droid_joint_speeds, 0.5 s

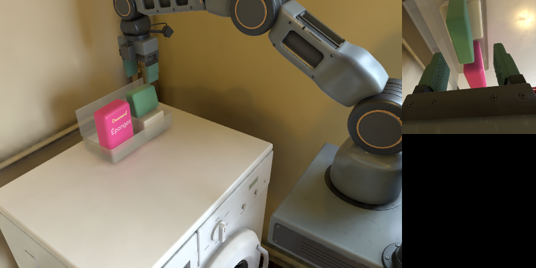R joints -3 52 50 -1 78 93, 663 33 187, 0 -1 -100, -100 0 0, 67. Torso joints 528. Camera 4 655 582, 49 -67 -55, -81 -59 -1

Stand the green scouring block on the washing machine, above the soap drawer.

[-0.03, 0.11, -0.18, 0.00, 0.06, 0.16, 0.29, 0.000]
